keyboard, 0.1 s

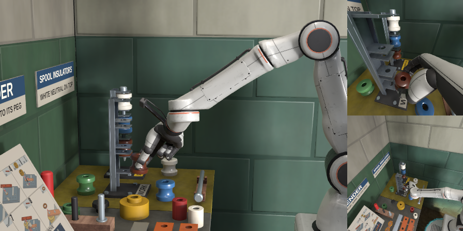R -103 462 1530, -54 83 11, 18 -1 98, 43, tips 22 36 176, 34 102 178, 9 99 177, -14 61 80, -31 59 72. Base. Camera 570, 0 20 98, 100 0 0

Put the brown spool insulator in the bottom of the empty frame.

> a3 l1 x15
